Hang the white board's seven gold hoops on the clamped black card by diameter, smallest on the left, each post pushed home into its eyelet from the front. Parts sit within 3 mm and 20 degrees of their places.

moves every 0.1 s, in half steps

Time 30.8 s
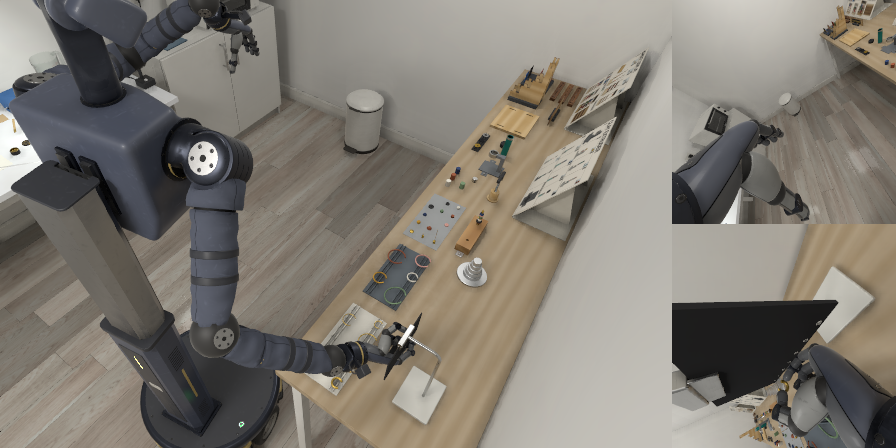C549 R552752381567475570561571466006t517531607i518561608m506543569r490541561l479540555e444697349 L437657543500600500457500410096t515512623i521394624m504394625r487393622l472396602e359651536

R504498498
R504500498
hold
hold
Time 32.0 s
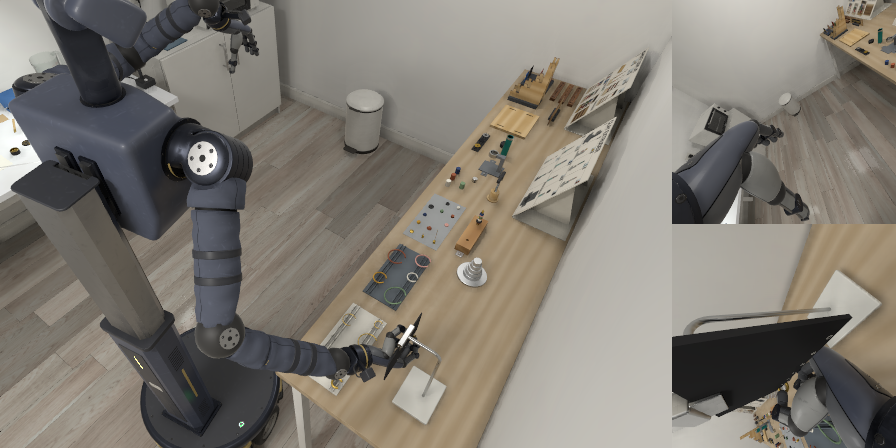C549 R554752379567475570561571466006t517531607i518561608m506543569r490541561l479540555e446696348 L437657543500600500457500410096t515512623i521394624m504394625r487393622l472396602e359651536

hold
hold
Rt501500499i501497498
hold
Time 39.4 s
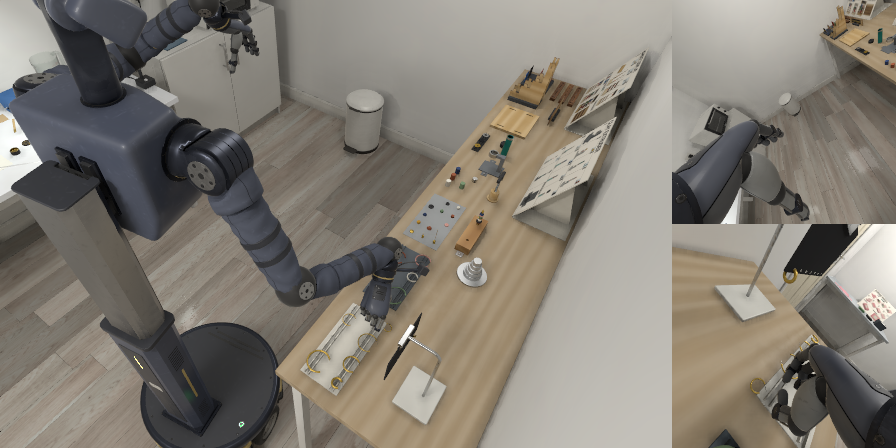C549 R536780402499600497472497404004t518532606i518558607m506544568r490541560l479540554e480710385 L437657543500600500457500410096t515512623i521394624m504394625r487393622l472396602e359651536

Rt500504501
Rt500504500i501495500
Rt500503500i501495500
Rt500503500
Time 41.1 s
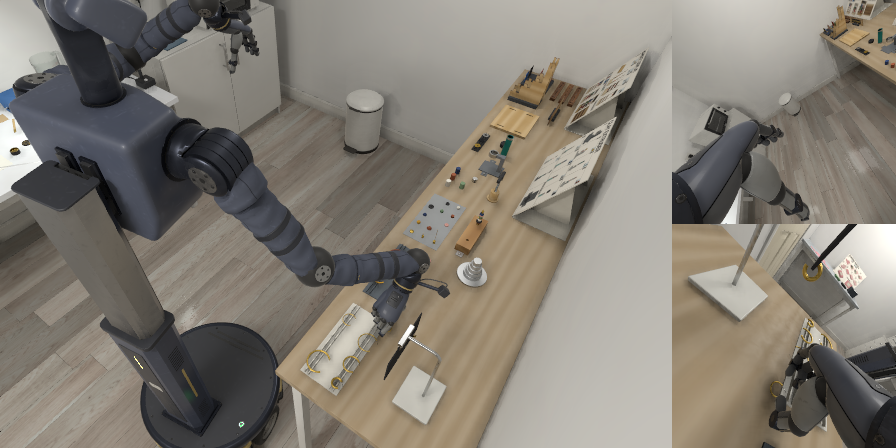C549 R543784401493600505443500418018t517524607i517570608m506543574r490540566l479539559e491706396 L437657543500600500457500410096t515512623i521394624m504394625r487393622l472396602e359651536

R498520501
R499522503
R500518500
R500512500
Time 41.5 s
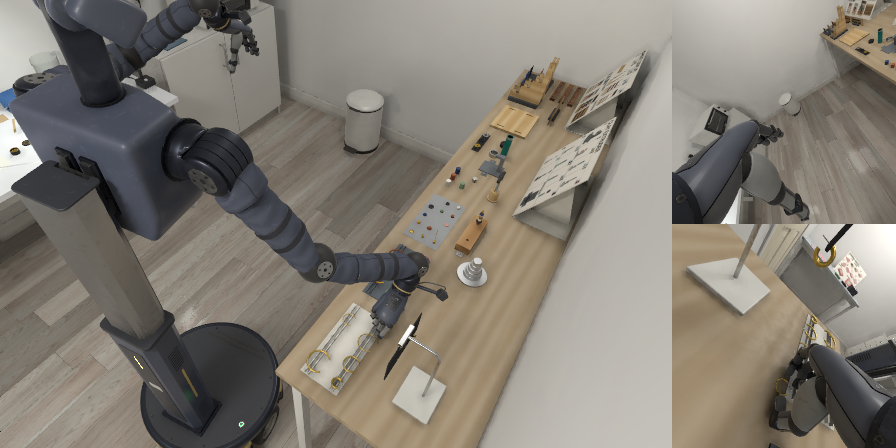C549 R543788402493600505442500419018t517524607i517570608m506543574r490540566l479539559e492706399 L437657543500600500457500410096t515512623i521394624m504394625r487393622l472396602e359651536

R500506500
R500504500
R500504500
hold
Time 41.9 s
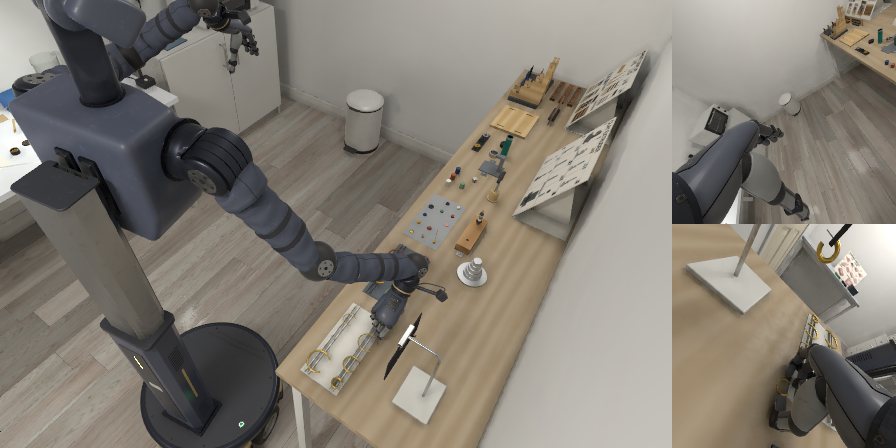C549 R543789401493600505442500419018t517524607i517570607m506543574r490540566l479539559e492706400 L436657543500600500457500410096t515512623i521394624m504394625r487393622l472396602e359651536

hold
Rt500505500i500495501
R500504500
hold
Ri500495501
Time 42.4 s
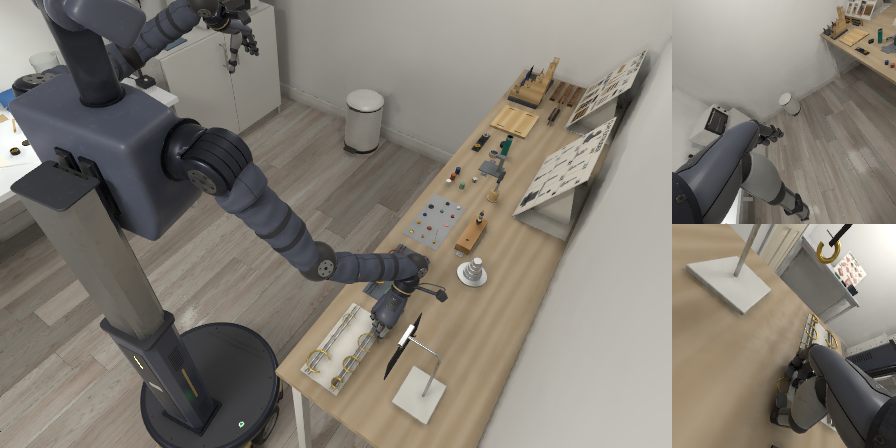C549 R543789401493600505442500419011t517528607i517566607m506543574r490540566l479539559e492706400 L436657543500600500457500410096t515512623i521394624m504394625r487393622l472396602e359651536

hold
Rt500497500i500500501
Rt500500499i500499499m500500499r500500499
Rt500501499i500498499m500500497r500500497l500500497
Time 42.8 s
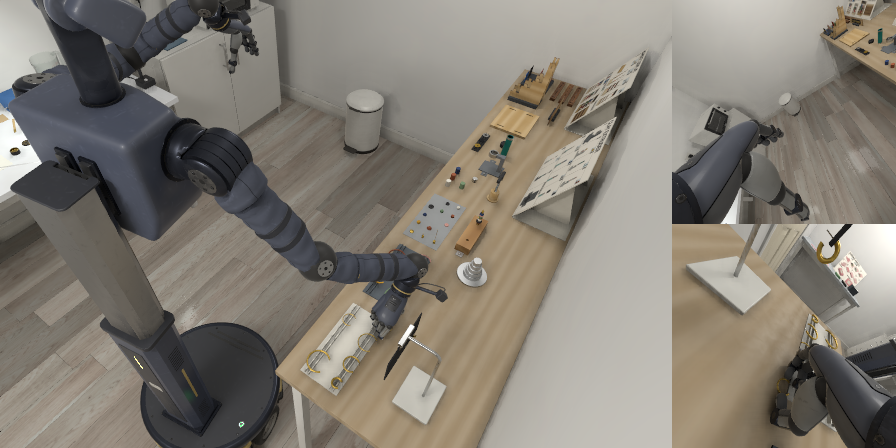C549 R543789401493600505442500419012t517527606i518564607m506543574r490540566l479539559e492706400 L436657543500600500457500410096t515512623i521394624m504394625r487393622l472396602e359651536

Rt501503499i501496499
Rm500500497r500500497
Rm500500497r500500497l500500498
Rm500500497l500501498
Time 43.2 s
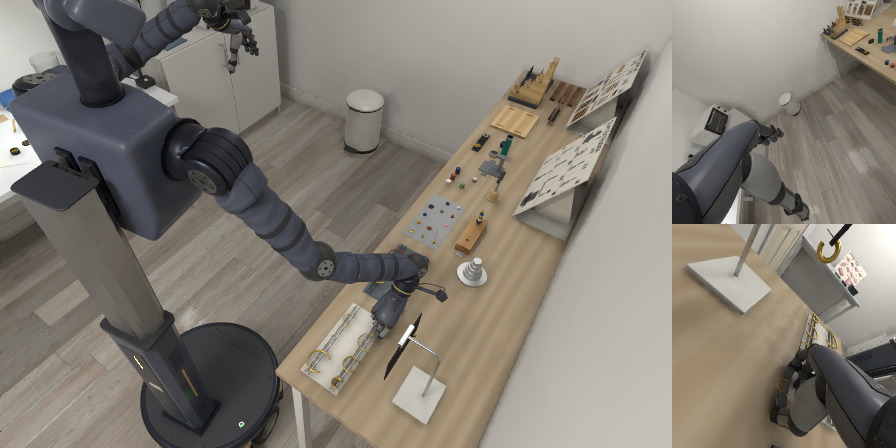C549 R543789401493600505442500419010t518528606i518564607m506543570r490540562l479540556e492706400 L436657543500600500457500410096t515512623i521394624m504394625r487393622l472396602e359651536

Rt500502499m500500497r500501498l500501498
R501500502r500501498l500501498
R500494500
R498486501m500501499r500501499
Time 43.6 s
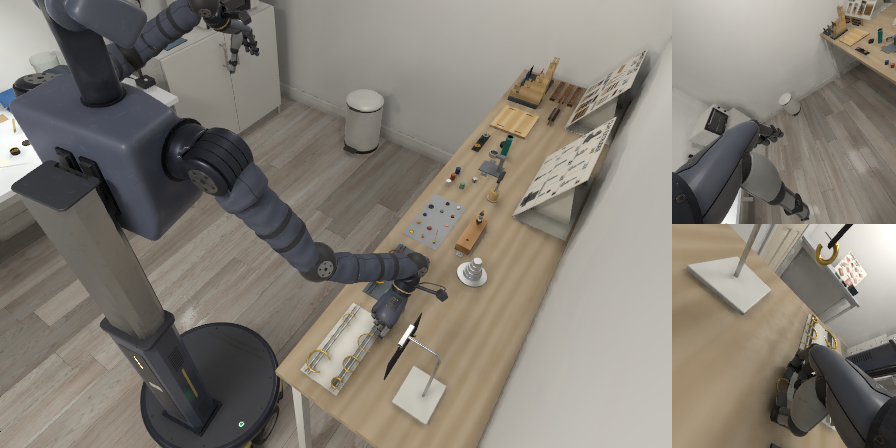C549 R543788402493600505442500419010t518529606i518564608m506543567r490541559l478541553e492706399 L437657543500600500457500410096t515512623i521394624m504394625r487393622l472396602e359651536

R498480501
R500478500
R499478498
R499482498
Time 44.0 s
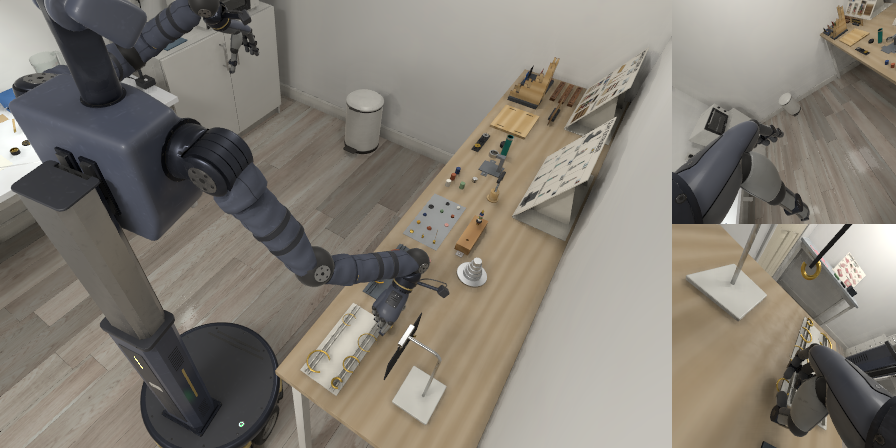C549 R543784402493600505442500419010t518529606i518564608m506544567r490542559l478541553e491706397 L437657543500600500457500410096t515512623i521394624m504394625r487393622l472396602e359651536

hold
hold
hold
R497492499501480497500
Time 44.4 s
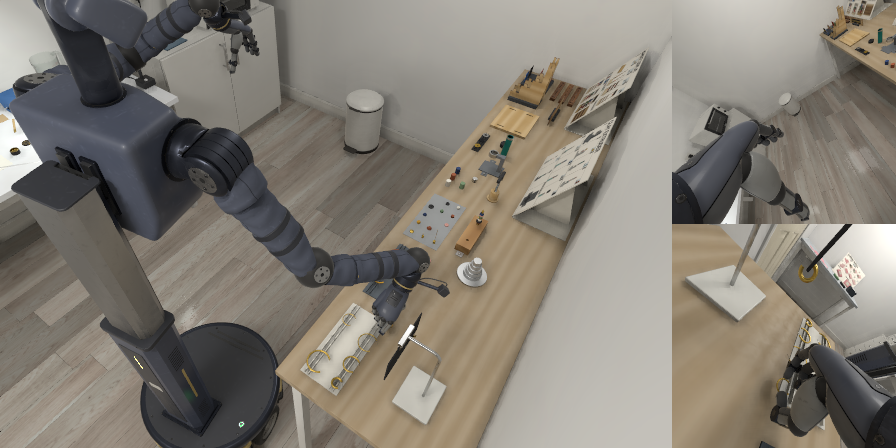C549 R543782402493600505443500418010t518529606i518564608m506544567r490542559l478541553e490707396 L437657543500600500457500410096t515512623i521394624m504394625r487393622l472396602e359651536

R495482498500460496500
R488482497500452496500e469504444
R485486496503450496500
R482490495503448496500
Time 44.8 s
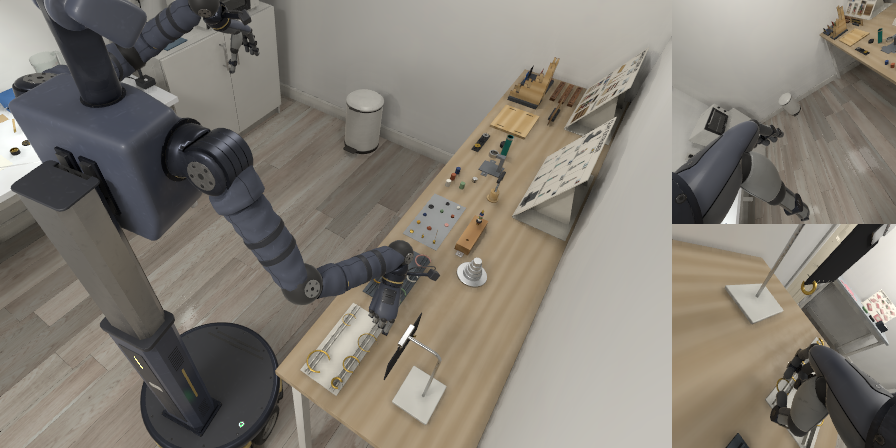C549 R540779401495600504477503403010t518529606i518564608m506544567r490542559l478541553e484708385 L437657543500600500457500410096t515512623i521394624m504394625r487393622l472396602e359651536

R480492494503448496500t499500500
R475492494502450495500
R473492495502450495500
R472494493503450496500
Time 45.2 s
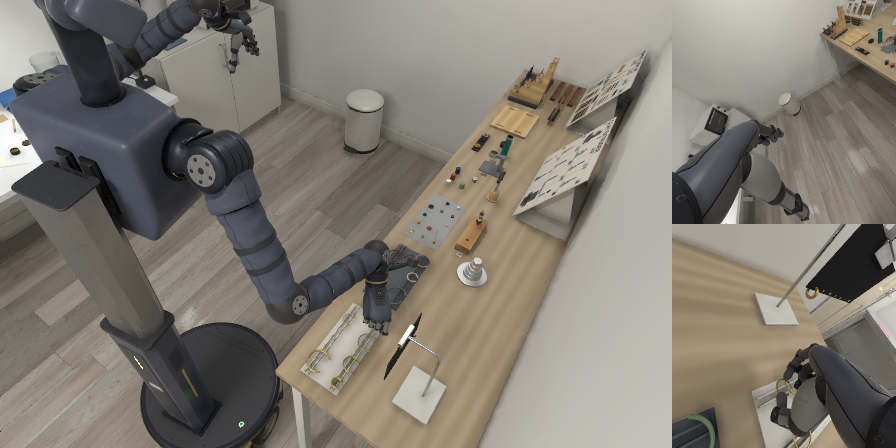C549 R535777400497600504516504401010t517528607i518563608m506544567r490542559l478541553e477706372 L437657543500600500457500410096t515512623i521394624m504394625r487393622l472396602e359651536

R472494491503450496500e477470433
R469496490502450495500e479464432
R467498491502448495500e481462436
R467498491502450495500e482460438
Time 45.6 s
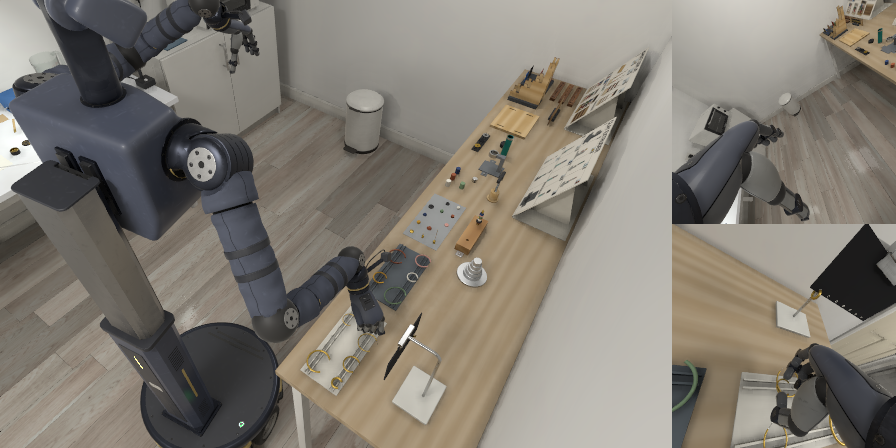C549 R529776398499600504548504412010t517528607i518563608m506544567r490542559l478541553e472699358 L437657543500600500457500410096t515512623i521394624m504394625r487393622l472396602e359651536

R464498490502450495500e483456441
R464498490503450496500e486452447
R466500489503450496500e488450451
R466502489503450496500e490450456
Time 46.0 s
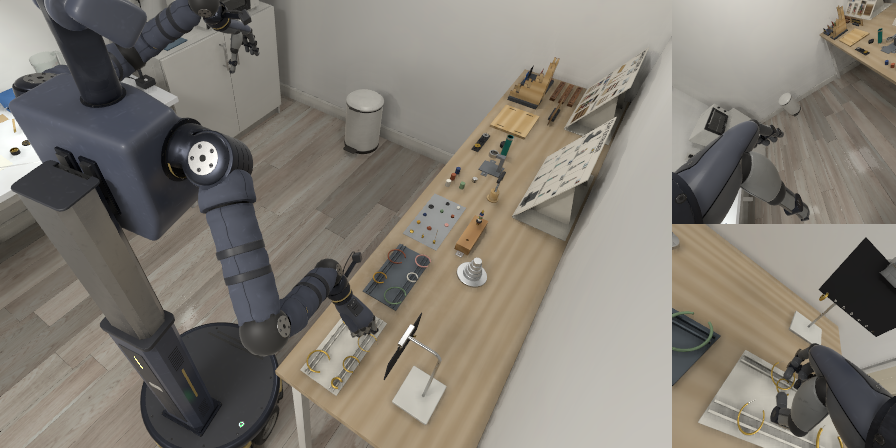C549 R522776396500600505578503437010t517528607i518563608m506544567r490542559l478541553e469689346 L437657543500600500457500410096t515512623i521394624m504394625r487393622l472396602e359651536

R464502490504450494500e494450459
R467504491504448494500
R467504491502448495500
R469504490503450496500
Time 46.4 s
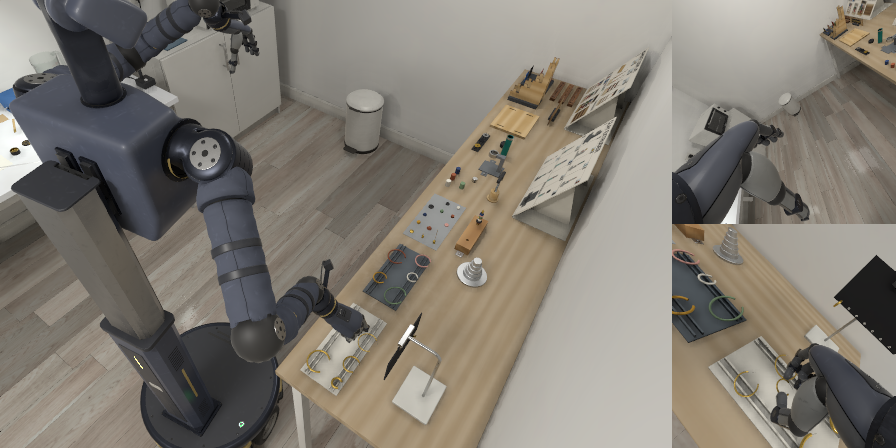C549 R513777394502600508597500476011t517528607i518563608m506544567r490542559l478541553e468678338 L437657543500600500457500410096t515512623i521394624m504394625r487393622l472396602e359651536

R472506491503450496500e497462479
R472508493502450495500e497468484
R474510492502450495500e493474486
R477510493505450496500e488482488
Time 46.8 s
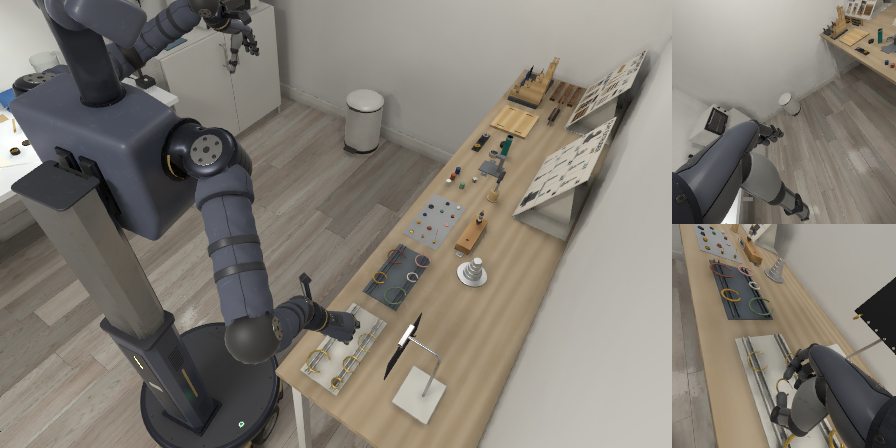C549 R508779393502600509599497510011t517528607i518563608m506544567r490542559l478541553e467671335 L437657543500600500457500410096t515512623i521394624m504394625r487393622l472396602e359651536

R479512492505450496500e481488489
R482512495502450495500
R485514496502452495500
R489518496501468497500
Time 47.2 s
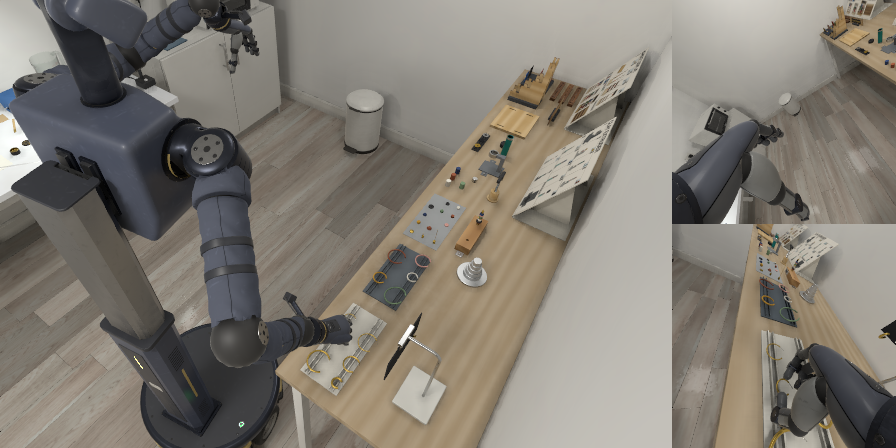C549 R504781392501599512589494546011t517528607i518563608m506544567r490542559l478541553e462671333 L437657543500600500457500410096t515512623i521394624m504394625r487393622l472396602e359651536

R492518497502486499500
R498510501502496499500
hold
hold
R500500500
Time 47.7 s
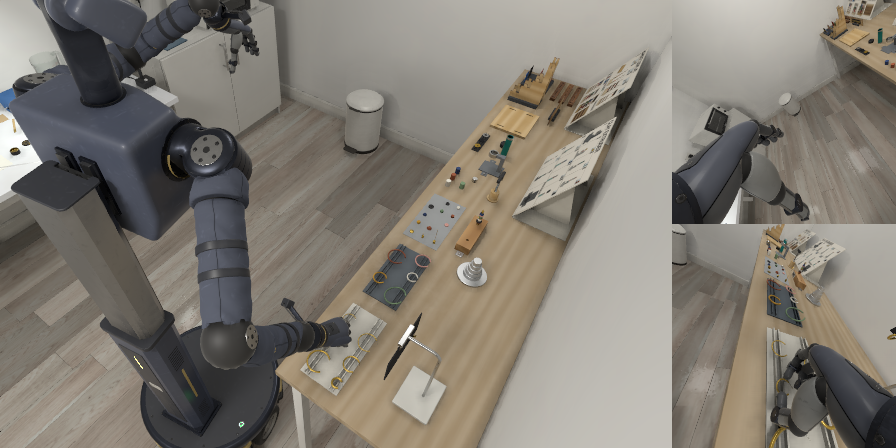C549 R503784391501599512586493551011t517528607i518563608m506544567r490542559l478541553e457674333 L437657543500600500457500410096t515512623i521394624m504394625r487393622l472396602e359651536

hold
hold
R500504500
R500508500
R500508500
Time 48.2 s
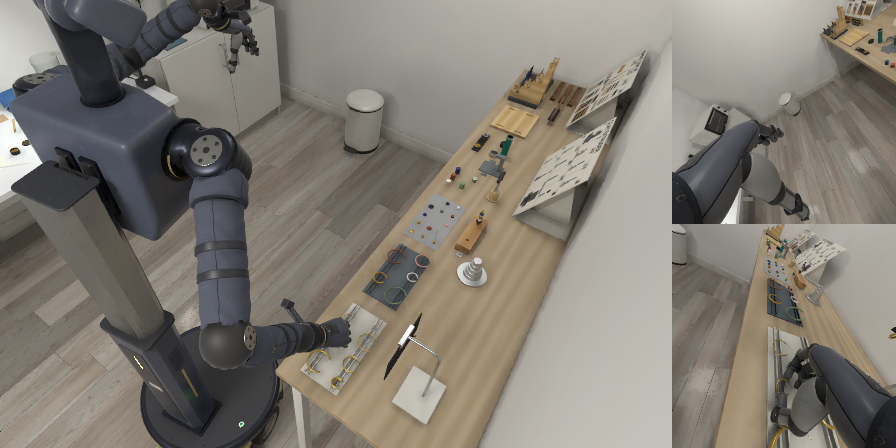C549 R503785391501599512586493551011t517528607i518563608m506544567r490542559l478541553e456675334 L437657543500600500457500410096t515512623i521394624m504394625r487393622l472396602e359651536

R500506500
hold
hold
Ri500498499
Ri500499500
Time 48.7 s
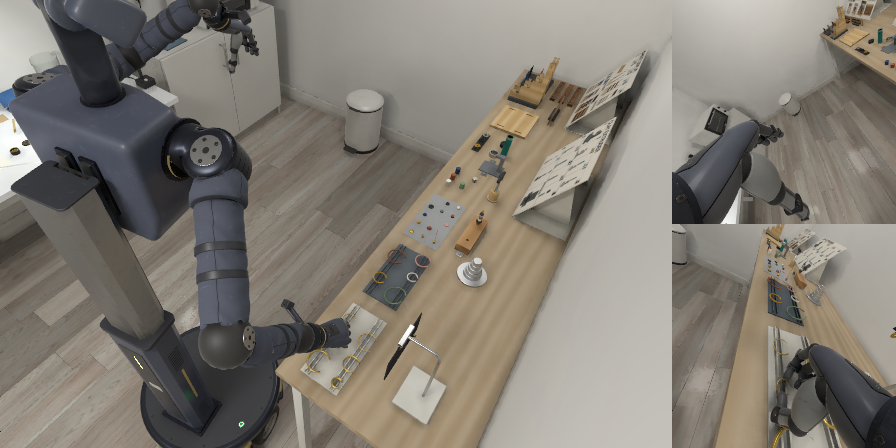C549 R503785391501599512586493551010t517529606i518564608m506544567r490542559l478541553e456675334 L437657543500600500457500410096t515512623i521394624m504394625r487393622l472396602e359651536

Rt500498500i500502500
Rt500496501i500503500
Rt500495500i500504499
Rt499492502i499506500m500500502r500500502l500500501
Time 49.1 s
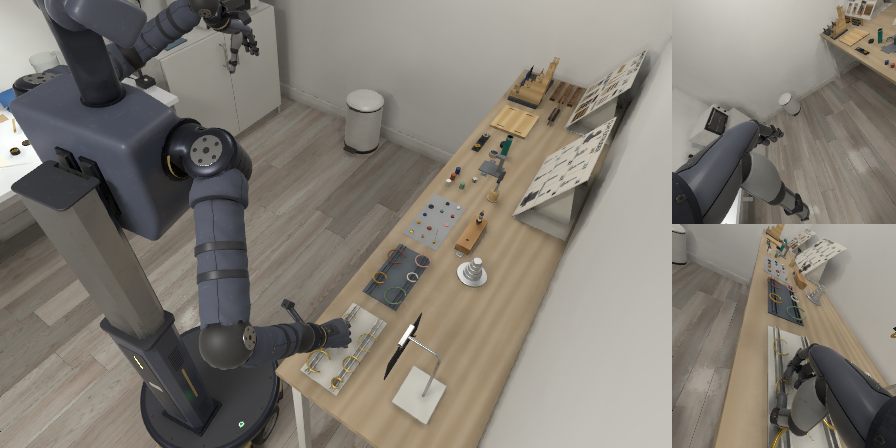C549 R503786391501599512586493551014t517527606i518566608m506544567r490542559l478541553e456675334 L437657543500600500457500410096t515512623i521394624m504394625r487393622l472396602e359651536

Ri499505500m500499505l501498503
Rt499494501m500500505
Rt499495500m500500505r500500502l501499503
Rt500495500l500500502
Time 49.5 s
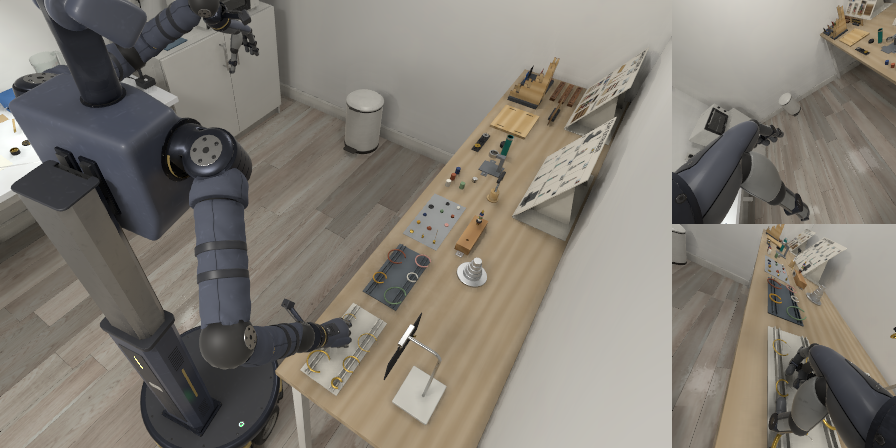C549 R503785391501599512586493551021t516522606i517571608m506544571r490542561l479539556e456675334 L437657543500600500457500410096t515512623i521394624m504394625r487393622l472396602e359651536

R497500499r500500502l500500502
R497498499t501497501m500500501r500500502l500500502
R500492500
R500484500t500501500r500499502
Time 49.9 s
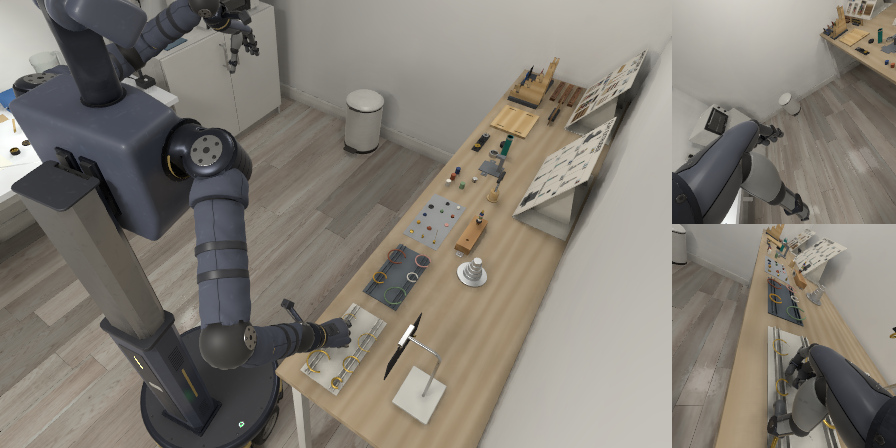C549 R503785391501599512586493551025t517518607i517571608m506544574r490542564l479539559e456674334 L437657543500600500457500410096t515512623i521394624m504394625r487393622l472396602e359651536

R500480500t500504500l500500501
R501476502e498482492
R500478500r500499501e488490494
Re489496496
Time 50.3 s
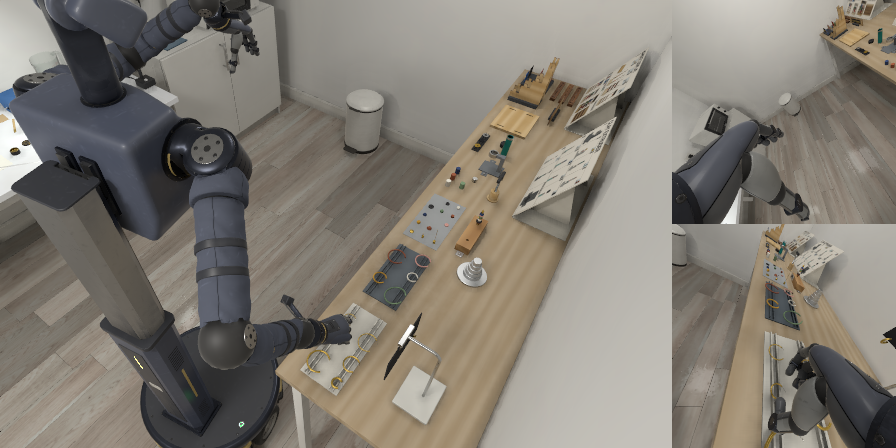C549 R503780391501599512586493551021t517521607i517571608m506544574r490541566l479539560e456671332 L437657543500600500457500410096t515512623i521394624m504394625r487393622l472396602e359651536

hold
hold
hold
R501492502500516500500t500501500i500498500e478504499
